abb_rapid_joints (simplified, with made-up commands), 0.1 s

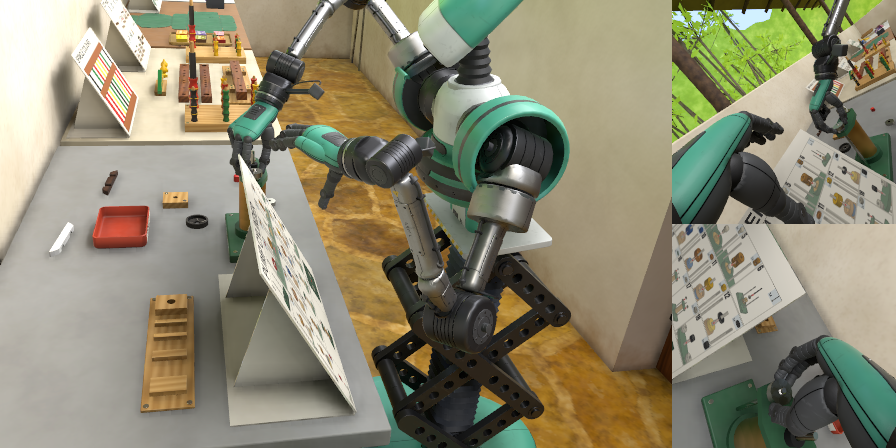R joints 155 32 -142 118 111 -26 27, 473 -55 1011, -1 2 -100, 76 65 0, 24, tips 13 26 124, 23 65 124, 6 65 124, -10 42 57, -22 42 51. L joints 30 27 25 129 92 -94 -20, 410 204 1118, 31 -52 -80, -41 69 -60, 96, tips 15 12 123, 21 -106 124, 4 -106 125, -13 -107 122, -28 -104 102. Torso joints 230. Base. Camera 577 1174 1536, -20 -87 -46, -98 19 7
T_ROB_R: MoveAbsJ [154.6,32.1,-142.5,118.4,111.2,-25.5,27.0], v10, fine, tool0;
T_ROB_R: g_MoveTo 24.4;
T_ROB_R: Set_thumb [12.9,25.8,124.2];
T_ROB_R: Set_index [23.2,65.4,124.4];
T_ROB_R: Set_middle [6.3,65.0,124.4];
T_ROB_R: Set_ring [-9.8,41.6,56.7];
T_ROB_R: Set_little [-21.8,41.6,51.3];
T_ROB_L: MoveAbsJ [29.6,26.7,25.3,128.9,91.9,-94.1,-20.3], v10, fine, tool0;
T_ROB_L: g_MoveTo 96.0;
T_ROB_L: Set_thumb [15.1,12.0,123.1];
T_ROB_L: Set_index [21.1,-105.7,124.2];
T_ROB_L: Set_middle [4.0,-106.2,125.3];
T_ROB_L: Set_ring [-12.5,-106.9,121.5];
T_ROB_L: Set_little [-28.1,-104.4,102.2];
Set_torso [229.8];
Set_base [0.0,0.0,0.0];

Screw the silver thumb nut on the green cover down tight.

T_ROB_R: MoveAbsJ [161.0,22.6,-146.2,121.3,98.9,-26.0,61.3], v400, fine, tool0;
T_ROB_R: g_MoveTo 8.7;
T_ROB_R: Set_thumb [19.0,54.8,114.2];
T_ROB_R: Set_index [22.2,54.4,121.4];
T_ROB_R: Set_middle [5.3,53.0,120.4];
T_ROB_R: Set_ring [-9.8,42.0,56.1];
T_ROB_R: Set_little [-21.4,41.7,51.8];
T_ROB_L: MoveAbsJ [29.6,26.8,25.3,128.9,91.9,-94.1,-20.3], v10, fine, tool0;
Set_base [0.0,0.1,0.0];
